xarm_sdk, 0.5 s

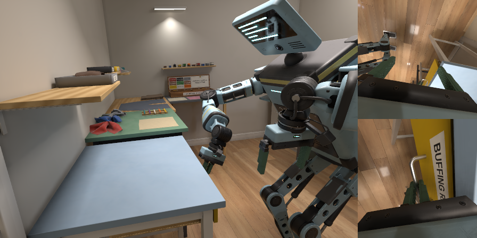R 526 -46 666, 46 10 -88, 89 1 46, 10. L 416 322 880, 1 -19 -98, 100 0 1, 110. Base. Camera 776 780 1162, -17 -95 -25, -98 19 -5
right.set_servo_cartesian([525.5, -46.0, 666.2, 152.4, -4.8, 93.0])
right.set_gripper_position(76)
left.set_servo_cartesian([416.1, 322.0, 880.1, 179.3, 10.8, 89.9])
left.set_gripper_position(849)
base.move(0.0, 0.0, 0.0)

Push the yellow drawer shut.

right.set_servo_cartesian([525.9, -45.8, 667.9, 151.9, -4.8, 92.4])
right.set_gripper_position(205)
left.set_servo_cartesian([416.1, 322.1, 880.0, 179.3, 10.8, 89.9])
base.move(-0.1, 0.0, 0.0)
